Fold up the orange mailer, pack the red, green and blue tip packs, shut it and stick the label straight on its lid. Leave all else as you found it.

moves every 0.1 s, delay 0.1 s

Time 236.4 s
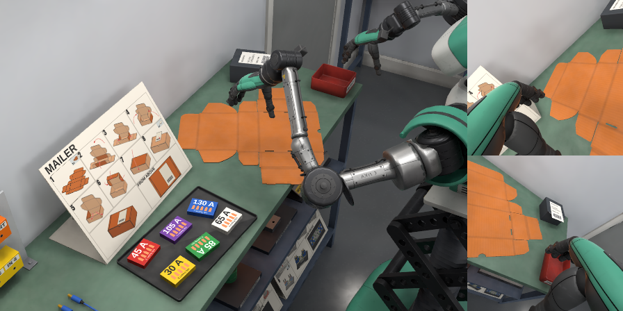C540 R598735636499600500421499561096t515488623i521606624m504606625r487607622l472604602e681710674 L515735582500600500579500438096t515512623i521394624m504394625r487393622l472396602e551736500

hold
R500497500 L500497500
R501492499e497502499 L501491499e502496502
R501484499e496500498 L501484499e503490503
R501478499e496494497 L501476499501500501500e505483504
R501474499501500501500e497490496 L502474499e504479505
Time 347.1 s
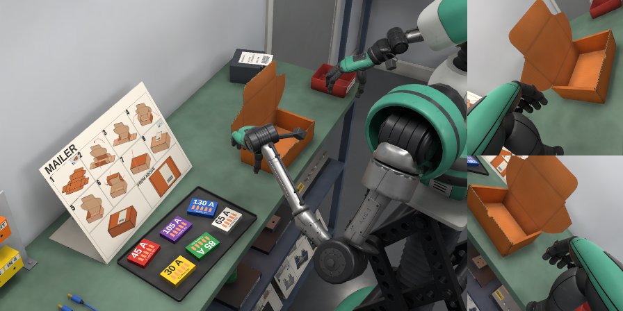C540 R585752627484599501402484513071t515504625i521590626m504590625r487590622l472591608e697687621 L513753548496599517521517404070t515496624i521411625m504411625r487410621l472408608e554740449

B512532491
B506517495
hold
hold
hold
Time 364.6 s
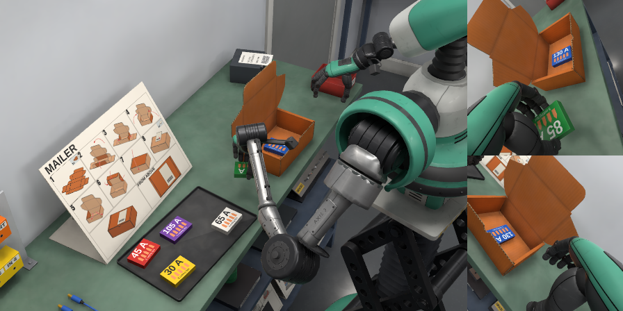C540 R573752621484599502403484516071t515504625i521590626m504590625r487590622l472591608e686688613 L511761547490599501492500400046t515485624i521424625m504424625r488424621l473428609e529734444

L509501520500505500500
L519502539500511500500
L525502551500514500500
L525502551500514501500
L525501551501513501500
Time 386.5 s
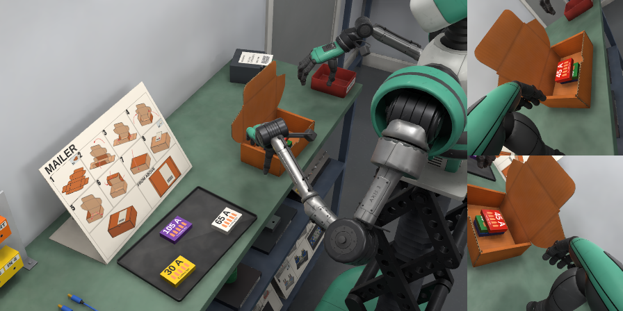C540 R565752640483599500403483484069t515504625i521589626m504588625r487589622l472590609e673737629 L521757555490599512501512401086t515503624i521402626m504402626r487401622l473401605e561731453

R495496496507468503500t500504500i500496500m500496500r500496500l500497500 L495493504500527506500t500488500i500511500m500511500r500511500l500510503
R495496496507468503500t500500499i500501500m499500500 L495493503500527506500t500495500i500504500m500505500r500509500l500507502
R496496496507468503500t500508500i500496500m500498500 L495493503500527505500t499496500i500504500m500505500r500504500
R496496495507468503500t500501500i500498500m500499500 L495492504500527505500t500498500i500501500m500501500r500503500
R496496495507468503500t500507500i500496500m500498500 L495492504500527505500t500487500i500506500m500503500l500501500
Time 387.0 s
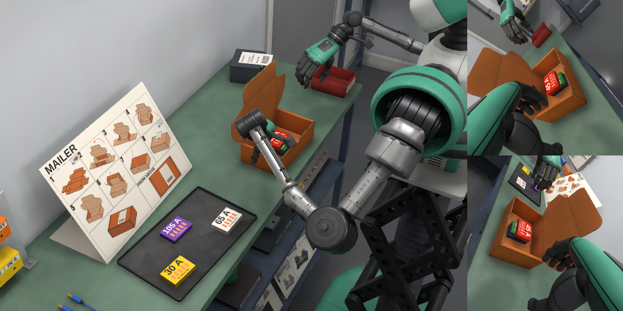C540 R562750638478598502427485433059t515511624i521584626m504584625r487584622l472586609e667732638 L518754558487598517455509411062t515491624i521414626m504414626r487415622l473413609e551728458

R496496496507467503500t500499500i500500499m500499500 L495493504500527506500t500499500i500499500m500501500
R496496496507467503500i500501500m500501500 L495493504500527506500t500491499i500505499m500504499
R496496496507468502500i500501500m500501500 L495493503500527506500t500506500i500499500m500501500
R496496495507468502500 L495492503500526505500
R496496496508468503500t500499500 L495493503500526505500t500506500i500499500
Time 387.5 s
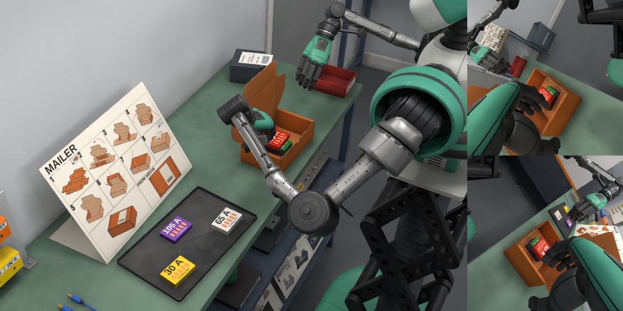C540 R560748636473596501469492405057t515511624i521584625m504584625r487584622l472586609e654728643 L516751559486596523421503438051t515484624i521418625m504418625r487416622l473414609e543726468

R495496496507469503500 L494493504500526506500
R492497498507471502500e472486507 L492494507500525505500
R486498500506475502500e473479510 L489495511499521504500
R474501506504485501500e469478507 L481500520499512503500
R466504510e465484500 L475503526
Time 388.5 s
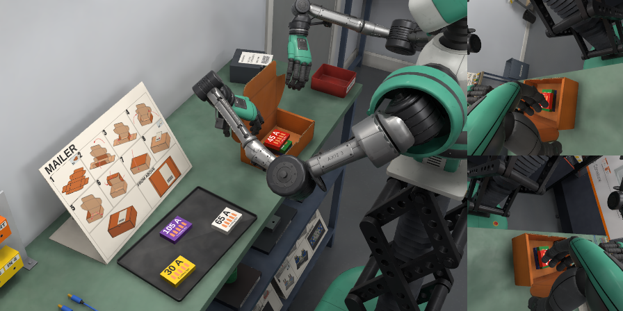C540 R547748637470595498525506403058t515511624i521583625m504584625r487584622l472586609e630718647 L505749570489595528402494481058t515490624i521417625m504417626r487416622l473414609e532719491

L500500500500500500500
hold
R499501502
hold
hold
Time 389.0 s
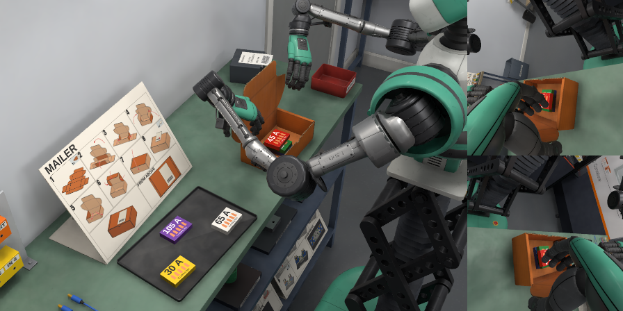C540 R546748638470595498525506403058t515511624i521583625m504584625r487584622l472586609e630718646 L505749570489595528402494481058t515490624i521417625m504417626r487416622l473414609e533719490

hold
R489502502 L492503511
R479505503499502500500 L487505522501500500500
R476504492498505501500 L497504529502497499500
R482502479497509502500 L512501526503492498500
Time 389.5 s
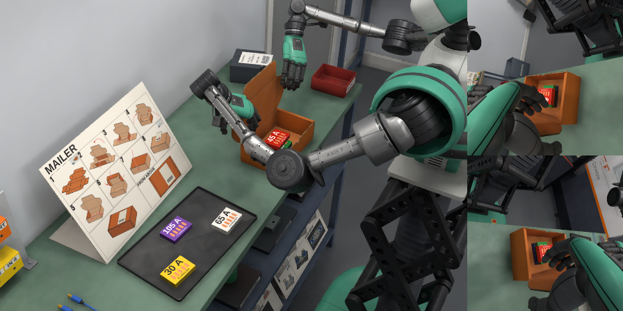C540 R542749638470595497523505403058t515511624i521583625m504584625r487584622l472586609e626717645 L502750575489595529402495480058t515490624i521417625m504417626r487416622l473414609e532718495

R493498476495513504500 L518499516505487497500
R502497483494517505500 L515497505507483496500
R506496490493519506500 L511497499508482496500
R505497492493519505500 L510497499508481495500
R503498493492518505500 L508498500508481495500
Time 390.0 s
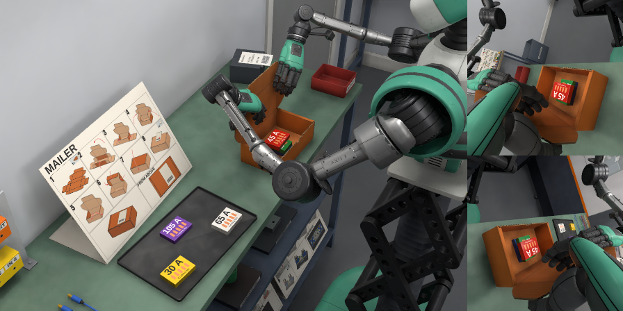C540 R539749630462593497498496400059t515510624i521583625m504584625r487584622l473586609e632723643 L509749581487593535410504457059t515490624i521417625m504417626r487416622l473414609e536724492

R502498493492519505500 L508498501508481495500
R502497491492519505500 L509498502508482496500l498501500
R502497490493519505500 L510497502508481496500
R501498489493519505500t502502500 L510498503508481495500t502498501
R500498488492519505500l497500500 L511498505508481495500l497500500
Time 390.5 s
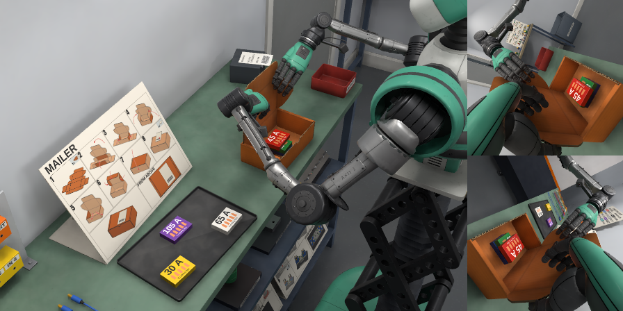C540 R540747626454589499467482407060t514509624i521583625m504584625r487584622l474586609e645729642 L513748582481589542429518431059t514491624i521417625m504417626r487416622l474414609e543731482

R498498484492519505500 L514498509508481495500
R496497480493518505500t503503500l497500500 L516498513507482496500t503497500l496499500
R493497479495513504500l497500500 L516498515505488497500t502498500i500501500m500501500r500502500l498501500
R493494484t503504500 L511495513503494498500t502494500i500503500m500502500r500507500l500506500
R500484498t503505500 L502484501t502489499i500506500m500503499
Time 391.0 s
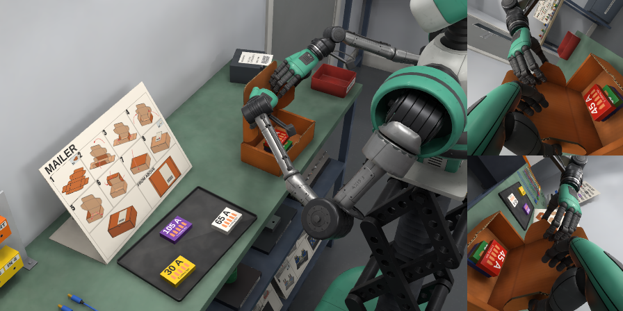C540 R538746618448585503445470422061t515508624i521583625m504584625r487584622l472585609e654735637 L519746587476586546452530418060t514492625i521418625m504417626r487417622l472415609e552738476

R509471512500500500500 L493470488t501488499m500503499
R513461517499501500500t501505500l501501500 L490460483500498497500t500499500i500497500m500498500r500495500l500495500
R511460513498501499500 L492458486501494492500t499504500
R507472512497502499500t499500500l502500500 L490469492501488482500
R505487513496503498500t498498500 L487483495502482474500t500503500l500498500
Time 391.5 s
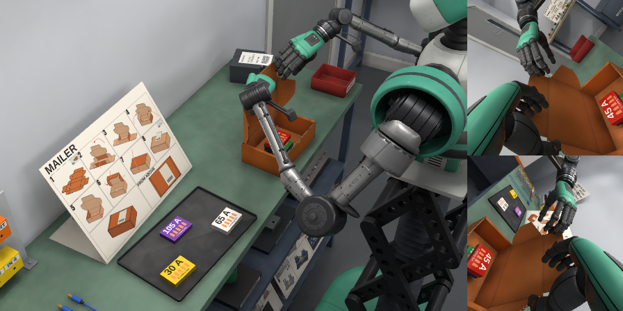C540 R542731622448586502444468423055t517513624i521583625m504584625r487584622l472586609e654731641 L517731583480587546459535416056t515488624i521418625m504417625r487417622l472415609e549734475

R503496513494504498500t498497500 L485492497502479468500e504506507
R503497513494504498500 L485494496502477467500e506507506
R504497513494504498500 L485493496502477467500
R505496513495504498500 L486494496502477468500
R505497513494504498500 L486494496503478468500
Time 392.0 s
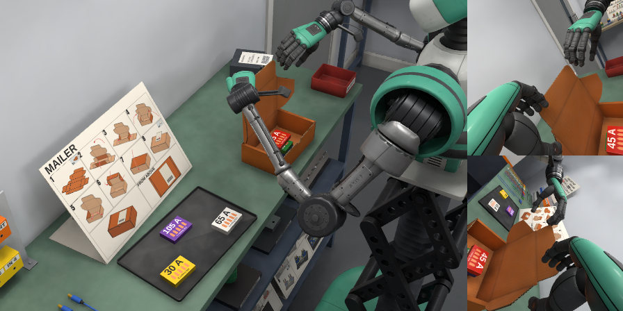C540 R544728629451587497438463430058t515510624i521583625m504584625r487584622l473586609e655729642 L511726581512588547515545412058t515490624i521417625m504417625r487416622l472414609e550736478

R504497513494504498500 L486494496503478468500
R504497513494504498500 L486494495502477468500
R504496513495504498500 L487495495502477468500
R504496513494504498500 L488495495502478467500
R503497513494504498500 L489496497502479469500
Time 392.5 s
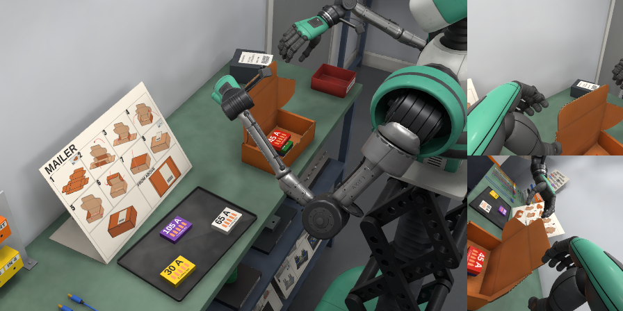C540 R546726635453588491433458439058t515510624i521583625m504584625r487584622l473586609e657728643 L505723579536571560567525430058t515490624i521417625m504417625r487416622l473414609e552738479

R500499513491505497500 L496500505502484476500
R496502513489507496500 L504505513501489485500
R492504512486510495500 L512510522500495493500
R490505512484511495500 L516513527500498498500
R489506512484511495500 L518515529
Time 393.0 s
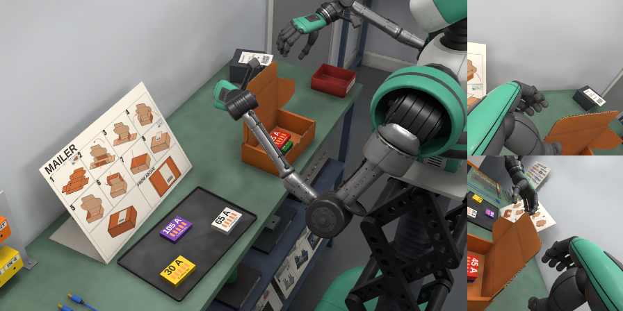C540 R545727641457588480423453456058t515510624i521583625m504584625r487584622l473586609e656728643 L506724585543557570584502446058t515490624i521417625m504417625r487416622l472414609e555741483

R489505512485511495500 L517515527500500500500
R493503508490507497500 L511509518
R497501503 L505503507
L501500500
hold
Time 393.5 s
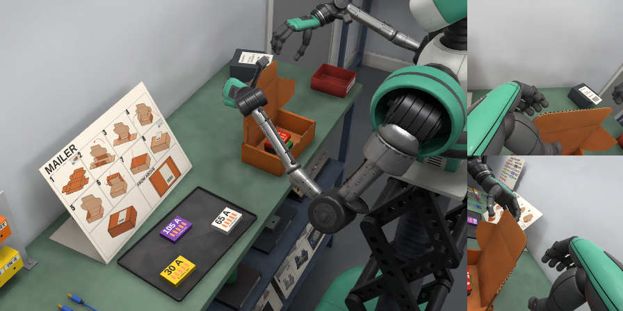C540 R541729644459586469417451474058t515510624i521583625m504584625r487584622l473586609e653730642 L511729594543557570584502446058t515490624i521417625m504417625r487416622l473414609e558743488

hold
hold
hold
R501499500 L500500501
hold
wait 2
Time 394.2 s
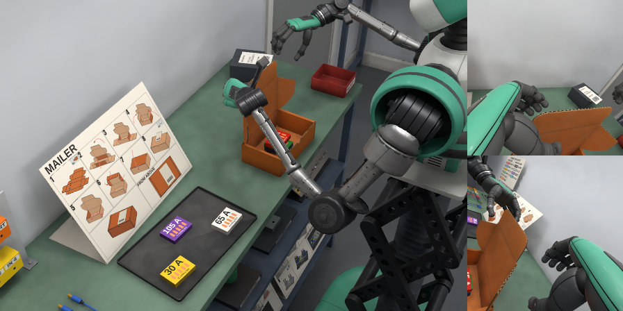C540 R541728644459586469417451474058t515510624i521583625m504584625r487584622l473586609e654730642 L511729594543557570584502446058t515490624i521417625m504417625r487416622l473414609e558743488

Lt500496500i500503500m500503500r500503500l500503500
Lt500494500i500505500m500505500r500505500l500505500
Li500505500m500505500
Lt500495500i500505500m500505500r500505500l500504500
Lt500496500i500505500m500505500r500505500l500505500
Lt500496500i500505500m500505500r500505500
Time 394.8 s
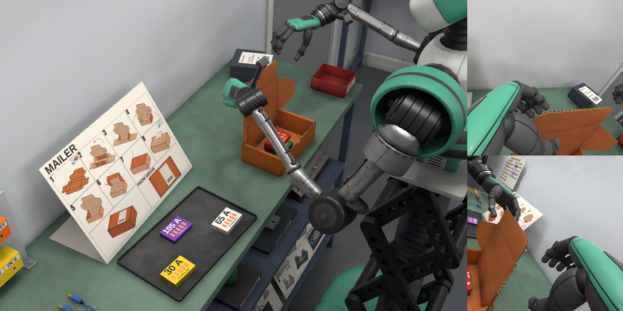C540 R541728644459586469417451474058t515510624i521583625m504584625r487584622l473586609e654730642 L511729594543557570584502446046t515484624i521423625m504423625r487422622l473420609e558743488

Lt500496500i500505500m500505500r500506500l500504500
Lt500496500i500504500m500505500r500506500l500505500
Lt500496500i500504500m500505500r500506500
Lt500496500i500504500m500505500r500506500l500505500
Lt500496500i500504500m500505500r500506500l500505500
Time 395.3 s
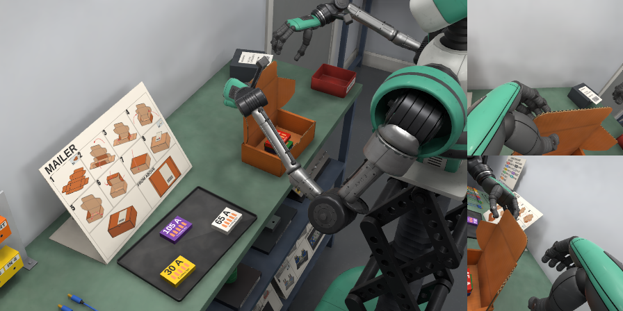C540 R541728644459586469417451474058t515510624i521583625m504584625r487584622l473586609e654730642 L511729594543557570584502446033t515478624i521430625m504430625r487431622l473427609e558743488

Lt500496500i500504500m500505500r500506500l500505500
Lt500496500i500504500m500505500r500506500l500505500
Lt500495500i500504500m500505500r500506500l500505500
Lt500495500i500504500m500505500r500506500l500505500
Lt500495500i500505500m500505500r500506500l500505500
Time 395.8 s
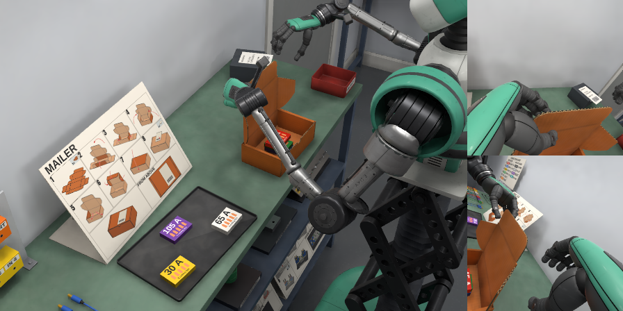C540 R541728644459586469417451474058t515510624i521583625m504584625r487584622l473586609e654730642 L511729594543557570584502446021t515473624i521435625m504437625r487439622l473434609e558743488

Lt500495500i500505500m500505500r500506499l500505500
Lt500495500i500505500m500506500r500506499l500505500
Lt500495500i500505500m500506500l500505500
Lt500495500i500505500m500506500l500505500
Lt499495500i500505500r500501500l500505500
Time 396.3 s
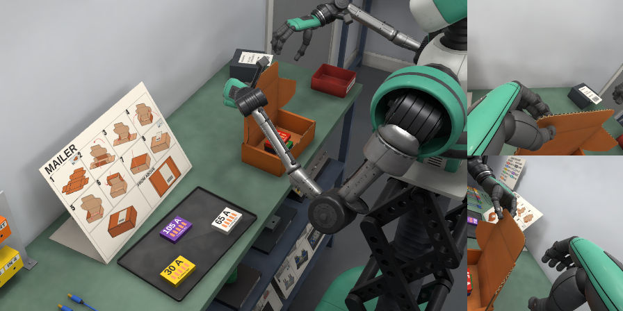C540 R541728644459586469417451474058t515510624i521583625m504584625r487584622l473586609e654730642 L511729594543557570584502446006t516465625i521443625m504445626r487448621l473441609e558743488

Lt499500500i500505500l500504500
Lt500493498i500503499m500502499l500506500
Lt502480492i500508496m501506497r501503499
Lt504468484i499514492m501509494r501504498
Lt504467483i499516492m501510494r501505498
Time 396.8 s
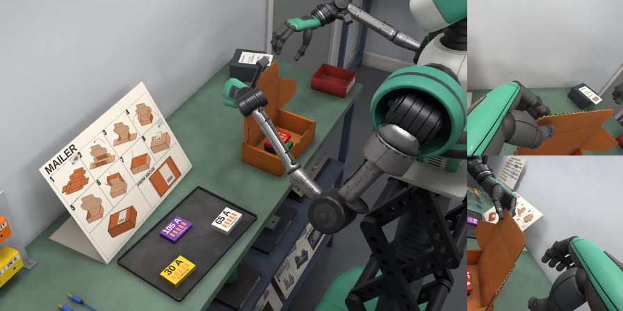C540 R541728644459586469417451474058t515510624i521583625m504584625r487584622l473586609e654730642 L511729594543557570584502446000t515461624i521448625m504448626r488448622l473450610e558743488

Lm500511494l500501500
Li500517492
hold
hold
hold
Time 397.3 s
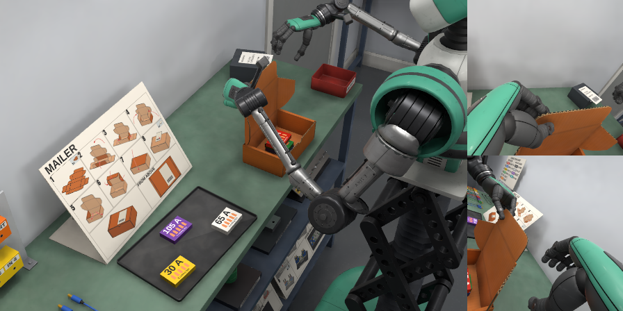C540 R541728644459586469417451474058t515510624i521583625m504584625r487584622l473586609e654730642 L511729594543557570584502446000t515460623i520447625m502449625r488450621l473451609e558743488

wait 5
L501499500501500501500
L501499499505500507500e510505498
L501498498509500514500
L500498498512500519500m503511494
L500498498513500520500
L500501498513500519500
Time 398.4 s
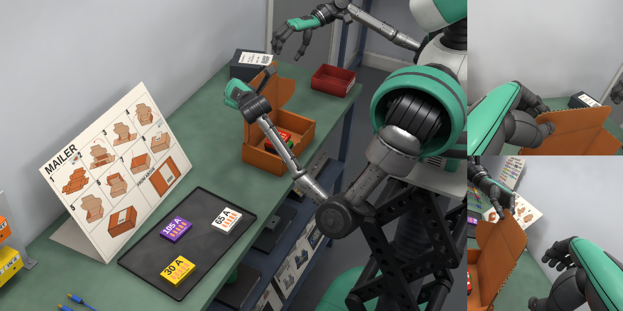C540 R541728644459586469417451474058t515510624i521583625m504584625r487584622l473586609e654730642 L511729594534556575582521447000t517460623i521447625m503450625r488451621l473451609e563746486

L502503499512500519500t501470485i498519491
L502504499512500519500t500471485m500509495
L502505499513500520500
L501506498513500520500
L502508499513500519500e518507504
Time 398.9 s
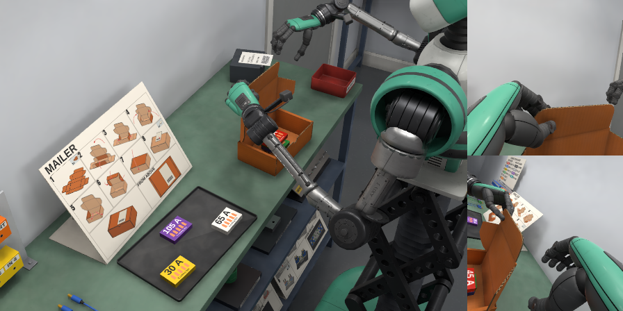C540 R541728644459586469417451474058t515510624i521583625m504584625r487584622l473586609e654730642 L511730593517547587569558456000t519459623i524446626m505451625r488453620l473451609e570748479

L502510499512500519500
L502512500512500520500t496472486i495522489e531513530
L501514501512500520500e525510530
L501516501513500520500e517506526
L500517501513500520500t495475487i496525488r500501500e508503522
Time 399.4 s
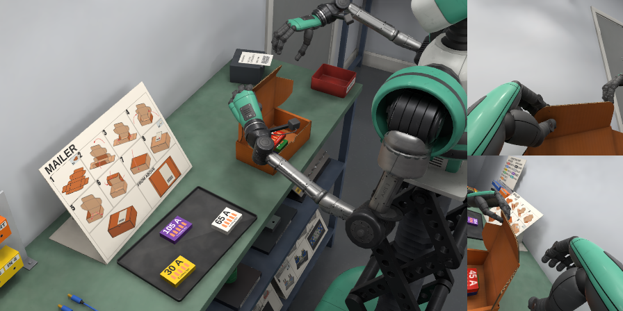C540 R542728644459586469417451474058t515510624i521583625m504584625r487584622l473586609e654730642 L512732593503530595545585471000t521457623i523444626m505450625r488453620l473451609e581752487

L500517501512500520500e500501518
L500517501512500520500t494477488m499512494r500503499e494499517
L500518500511501519500
L499518500511501519500m501514493r501506497
L498517500511501519500m504515492
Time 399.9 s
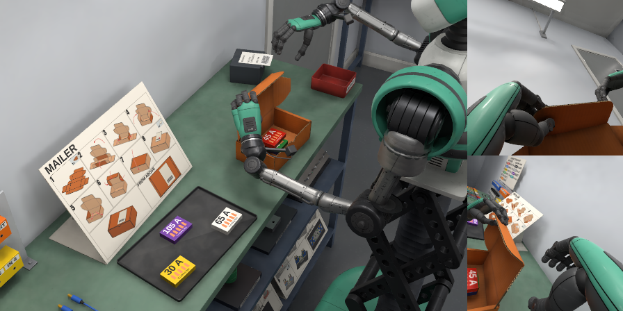C540 R542728644459586470417451474058t515510624i521583625m504584625r487584622l473586609e654730642 L512736593496508600513599493000t518455622i521443626m501448626r487450621l473451609e581752496

L498517500512500519500
L499516500511501517500t495477488i499524488r502508496
L499512499506501511500m500514492
hold
L500506499499501500500
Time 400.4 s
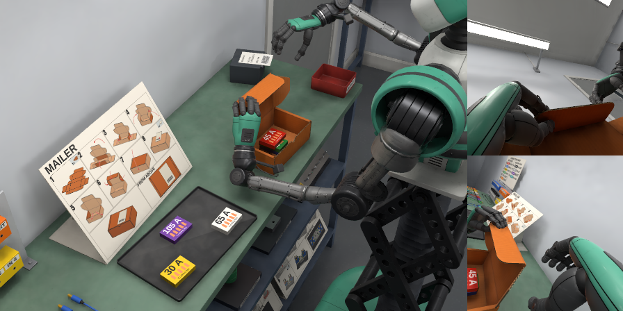C540 R542728644459586469417451474058t515510624i521583625m504584625r487584622l473586609e654730642 L512740593496487599482598512000t518457623i521445626m507447627r487449622l473451609e573749507

Li499521490m496513493r502510495
L500505499
Rt500502500i500499500r500497500l500497500 L500502498496501495500t497487495i500511496m498507497r501505497
Rt500509500i500496500m500498500 L502496495491501487500t502500500i501500500m504501500r499500500
Rt500503500i500498500r500498500l500498500 L504491493487501481500t502501500i501499500m505499500r500499500l500499500e526510471
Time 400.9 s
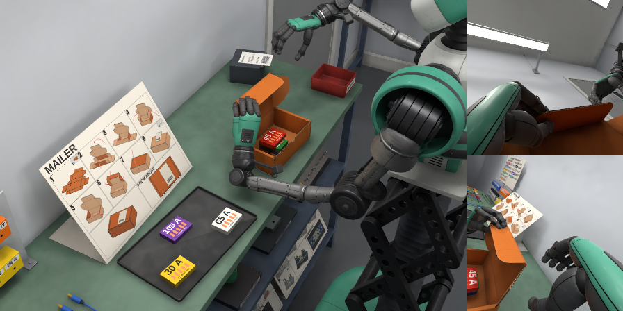C540 R542728644459586469417451474058t515510624i521583625m504584625r487584622l473586609e654730642 L512740593496487599482598512000t516458623i519445625m503447626r488449622l473451609e573749506

Rt500506500i500497500m500498500r500499500 L505487491487501479500t501502500m503499500r500499500l500498500e525509466
Rt500498500i500499500m500498500 L505485489487500479500t500502500i500499499m501499499r500498499l500497500e519505465
Rt500498500 L504484487487500479500t499503500i500499499m501498499r500497500l500496500e514502462
L502482483487500479500t498509500i500492499m500493498r501492499l500487500e506497456
L500483478488500479500t498514500i500487500m499488499r501488500l499480500e496492449
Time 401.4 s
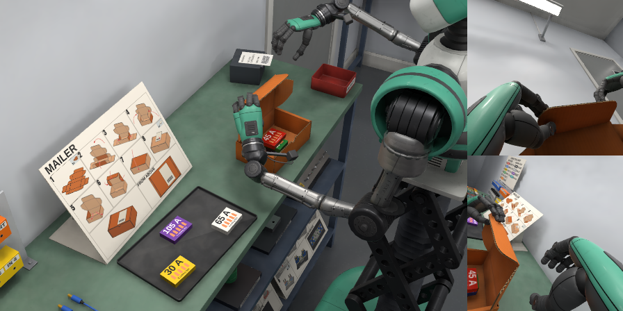C540 R541728644459586469417451474050t515516624i521580625m504581625r487581622l473583609e654730642 L513736589496509599513599491002t518461624i521443625m508444627r487446622l473449609e583753490

L499482473488500480500t498519501i500484501m498487500r500484500l500482500e487485442
L498482472487500480500t499519501i500482501m499487500r500483500l499485501
R499502499498501499500 L493487479484502484500i500488500m497490499r500488500l500487500
R496507497494502497500 L486497490480507490500m497490499r500490500l500490499
R494512496491503495500 L478507499475511495500
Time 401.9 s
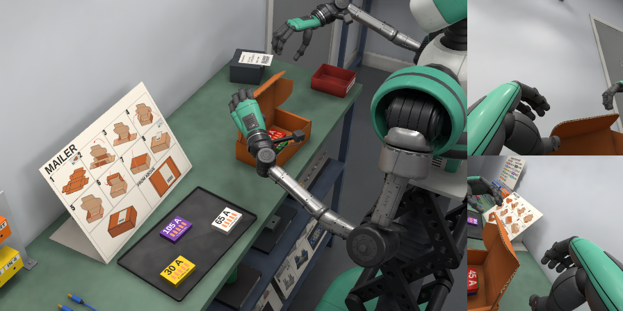C540 R541728644459586469417451475052t515514624i521580625m504581625r487581622l473583609e653730642 L513728576505535594547582467045t516484625i521422626m507426626r488425622l472423610e574743461

R492515496488504495500 L471513504471514499500
R492516496488505495500 L468516506469515501500l500499500
R492516494487505494500 L468517506469515501500t499500500
R495512495490503495500 L476513505475512501500
R498506497495502498500 L488506502486507501500
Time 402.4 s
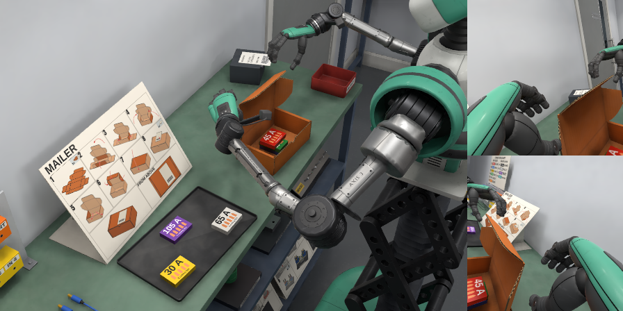C540 R538735642463582457412454488052t515514624i521580625m504581625r487581622l473583609e651732639 L503735577524569568538558428052t516487625i521420625m504419625r488419622l473417609e542718459

R500501499
hold
R500499500500500500500
hold
L499500501
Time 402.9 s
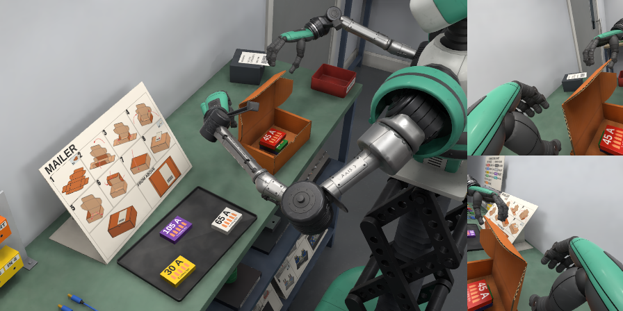C540 R537737640465580452410456493052t515514624i521580625m504581625r487581622l473583609e650733639 L498738577529580553531544416052t515487625i521420625m504419625r488419622l473417609e538716463

R499501499 L499502503500501500500
R497510496499497501500 L500510512501506499500
R494519493498496502500 L501519522502512498500
R494521492494499502500 L503520524503510496500
R496516493492504501500 L504515517504503493500
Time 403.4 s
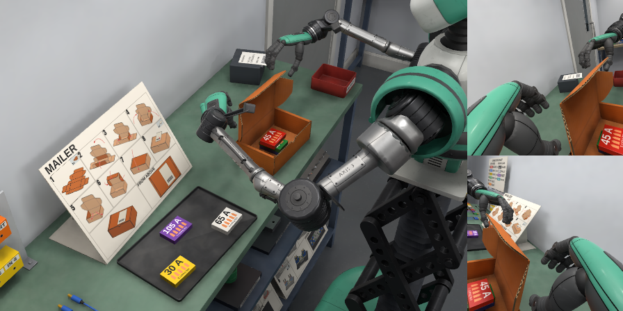C540 R536741639465579450411455491052t515514624i521580625m504581625r487581622l473583609e649734637 L498741582534579551525545414052t515487625i521420625m504419625r488419622l473417609e537719470

R501508493489509500500 L506509507504494490500
R504503492487512500500 L508504501504488488500
R505501491486514500500 L509501498505485487500e512505480
R504501490486514501500 L510501499506486487500t501500500
R501502487487509503500 L513503502507492489500
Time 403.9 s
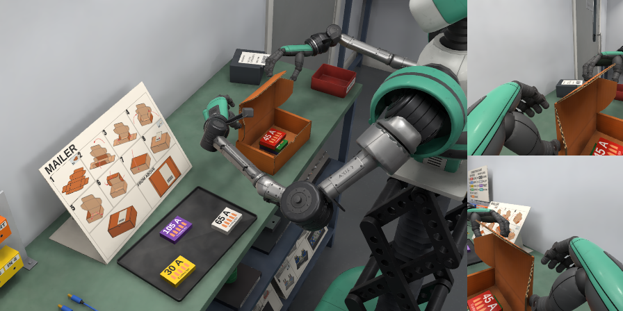C540 R536745635456568441412455513052t515514624i521580625m504581625r487581622l473583609e654740631 L501745586541568560540546421052t514486625i521420625m504419625r488419622l473417609e540724472

R499503482490502506500 L517503506508498492500
R501503480499497509500 L521504506508503501500t502500500
R505503480507495511500 L522504503508505511500t503500500
R510504482512497514500 L520505497510503516500
R513507485512498516500t502500500 L518507493511501517500
